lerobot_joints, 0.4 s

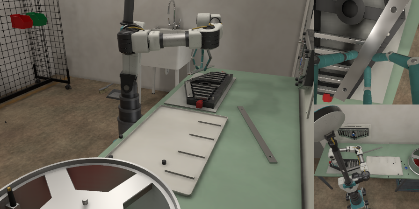R joints 100 5 -85 92 -88 97 125, 435 140 102, 2 -3 -100, -78 62 -4, 27, tips 0 -25 199, 13 10 198, -14 10 197. Torso joints 265. Base. Camera 349 -1563 611, -10 91 -41, 99 11 0
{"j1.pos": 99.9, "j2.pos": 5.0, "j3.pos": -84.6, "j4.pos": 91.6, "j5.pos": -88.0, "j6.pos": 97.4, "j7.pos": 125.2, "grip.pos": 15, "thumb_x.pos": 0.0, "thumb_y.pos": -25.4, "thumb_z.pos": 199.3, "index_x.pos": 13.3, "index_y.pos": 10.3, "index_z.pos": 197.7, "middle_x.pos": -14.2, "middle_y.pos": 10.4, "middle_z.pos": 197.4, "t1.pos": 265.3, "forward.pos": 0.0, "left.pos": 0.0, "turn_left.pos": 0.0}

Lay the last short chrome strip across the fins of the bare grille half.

{"j1.pos": 97.9, "j2.pos": -0.9, "j3.pos": -86.9, "j4.pos": 85.2, "j5.pos": -90.8, "j6.pos": 94.6, "j7.pos": 125.8, "grip.pos": 7, "thumb_x.pos": 0.0, "thumb_y.pos": -12.2, "thumb_z.pos": 196.0, "index_x.pos": 10.9, "index_y.pos": -0.5, "index_z.pos": 195.6, "middle_x.pos": -12.9, "middle_y.pos": 2.2, "middle_z.pos": 196.1, "t1.pos": 265.3, "forward.pos": 0.0, "left.pos": 0.1, "turn_left.pos": 0.0}
